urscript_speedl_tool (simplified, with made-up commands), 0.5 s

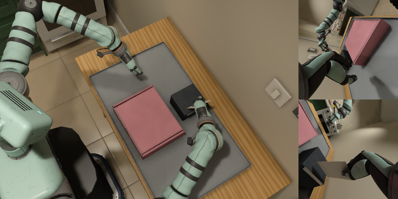R 217 1007 441, 29 77 57, -36 -46 81, 0, tips 13 33 104, 17 40 105, 4 42 105. L -43 1066 626, 36 92 16, -57 8 81, 26, tips 13 -20 104, 17 -58 105, 4 -58 105. Base. Camera 1192, 1 91 41, 100 -1 0

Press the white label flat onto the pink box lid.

right: speedl(in_tool([0.077, 0.027, -0.024, 0.30, -0.31, 0.52]), a=5)
right: rq_move(255)
right: set_thumb([0.000, 0.000, 0.000])
right: set_index([0.000, 0.000, 0.000])
right: set_middle([0.000, 0.000, 0.000])
left: speedl(in_tool([0.000, 0.000, 0.000, 0.00, 0.00, 0.00]), a=5)
left: rq_move(172)
left: set_thumb([0.000, 0.000, 0.000])
left: set_index([0.000, 0.000, 0.000])
left: set_middle([0.000, 0.000, 0.000])
set_base([0.000, 0.000, 0.000])
